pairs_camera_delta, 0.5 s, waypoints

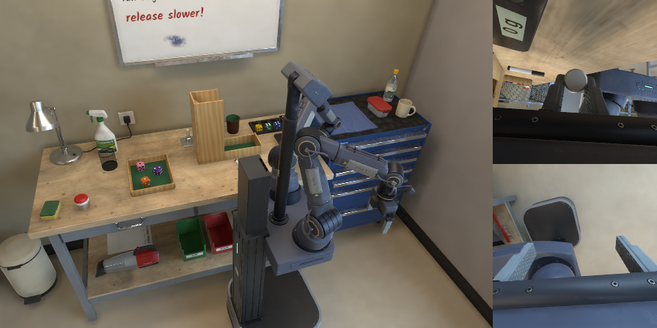R 500 210 1409, -3 77 63, 18 63 -76, 110. L 330 -64 2008, -65 76 -3, 66 54 -52, 27. Base. Camera 1435, 3 -77 -63

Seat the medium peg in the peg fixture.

R: position x=-1 y=+0 z=+0 rotation rx=-0.2 ry=+0.1 rz=-0.1 | L: position x=-86 y=-52 z=+17 rotation rx=+19.8 ry=-23.9 rz=-5.6 grip=-27 | base forward=+0 left=+0 turn_left=+0.0
